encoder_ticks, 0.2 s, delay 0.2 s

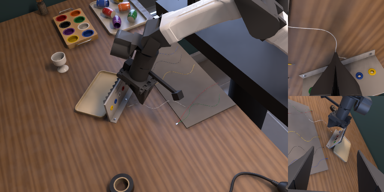R joints -56 -34 156 81 20 26, 217 -233 1013, 71 64 -31, 66 -45 60, 75. L joints 40 49 68 41 90 -26, 471 -16 832, 28 -24 -93, 88 44 16, 0. Camera 713 549 1547, -27 -61 -75, -86 50 -10
1411,1662,3819,2973,2271,2349,75,2498,2606,2824,2514,3069,1757,0

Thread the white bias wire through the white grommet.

1411,1662,3819,2973,2271,2349,75,2474,2549,2904,2443,2984,1609,0
